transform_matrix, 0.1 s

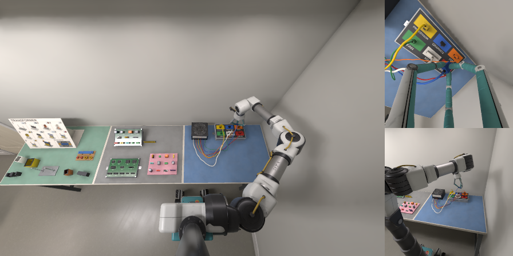R 660 -390 185, 16 -18 -97, 23 -95 22, 14, tips 0 -17 198, 6 3 196, -15 9 199. Base. Camera 42 -11 1201, 49 0 -87, -1 -100 -1
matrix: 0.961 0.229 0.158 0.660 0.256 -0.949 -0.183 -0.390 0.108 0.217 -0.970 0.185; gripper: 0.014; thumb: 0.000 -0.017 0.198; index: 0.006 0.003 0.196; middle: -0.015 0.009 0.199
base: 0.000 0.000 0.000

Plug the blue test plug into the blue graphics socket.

matrix: 0.919 0.379 0.108 0.685 0.388 -0.918 -0.076 -0.366 0.071 0.112 -0.991 0.173; gripper: 0.001; thumb: 0.000 -0.005 0.195; index: 0.005 0.002 0.195; middle: -0.003 -0.006 0.193
